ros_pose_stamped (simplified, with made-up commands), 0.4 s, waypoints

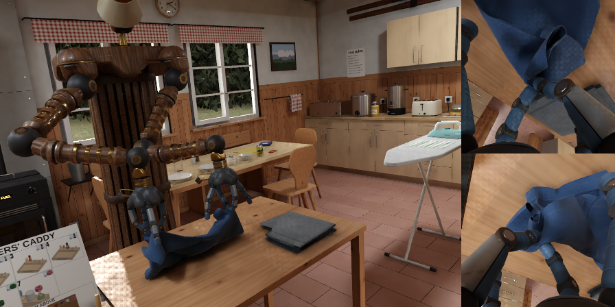R 637 -199 980, 6 0 -100, 17 98 1, 2, tips 0 -7 177, 115 0 177, -1 15 177, -115 0 177. L 637 153 970, 19 0 -98, -98 -9 -19, 0, tips 0 3 178, 115 0 177, 1 -16 176, -116 0 177. Base. Camera 1796 -564 1481, -82 53 -20, 56 82 -10
right_pose: {position: {x: 0.6372, y: -0.1992, z: 0.9800}, orientation: {x: 0.088, y: 0.996, z: 0.002, w: 0.032}}
right_gripper: {position: 0.0024}
right_thumb: {thumb_x: 0.0000, thumb_y: -0.0066, thumb_z: 0.1770}
right_index: {index_x: 0.1153, index_y: 0.0000, index_z: 0.1767}
right_middle: {middle_x: -0.0014, middle_y: 0.0153, middle_z: 0.1774}
right_ring: {ring_x: -0.1155, ring_y: 0.0000, ring_z: 0.1770}
left_pose: {position: {x: 0.6367, y: 0.1531, z: 0.9702}, orientation: {x: -0.734, y: 0.672, z: -0.071, w: 0.067}}
left_gripper: {position: 0.0000}
left_thumb: {thumb_x: 0.0000, thumb_y: 0.0026, thumb_z: 0.1778}
left_index: {index_x: 0.1150, index_y: 0.0000, index_z: 0.1766}
left_middle: {middle_x: 0.0011, middle_y: -0.0162, middle_z: 0.1761}
left_ring: {ring_x: -0.1156, ring_y: 0.0001, ring_z: 0.1774}
base: {forward: 0.0000, left: 0.0000, turn_left: 0.000}

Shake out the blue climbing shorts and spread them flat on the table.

right_pose: {position: {x: 0.6765, y: -0.1995, z: 0.9433}, orientation: {x: 0.088, y: 0.996, z: 0.003, w: 0.025}}
right_gripper: {position: 0.0003}
right_thumb: {thumb_x: 0.0000, thumb_y: 0.0214, thumb_z: 0.1547}
right_index: {index_x: 0.1158, index_y: 0.0000, index_z: 0.1766}
right_middle: {middle_x: 0.0002, middle_y: -0.0259, middle_z: 0.1434}
right_ring: {ring_x: -0.1156, ring_y: 0.0000, ring_z: 0.1765}
left_pose: {position: {x: 0.6761, y: 0.1562, z: 0.9330}, orientation: {x: -0.734, y: 0.672, z: -0.069, w: 0.066}}
left_thumb: {thumb_x: 0.0000, thumb_y: -0.0280, thumb_z: 0.1532}
left_middle: {middle_x: 0.0003, middle_y: 0.0232, middle_z: 0.1451}
left_ring: {ring_x: -0.1155, ring_y: 0.0001, ring_z: 0.1775}
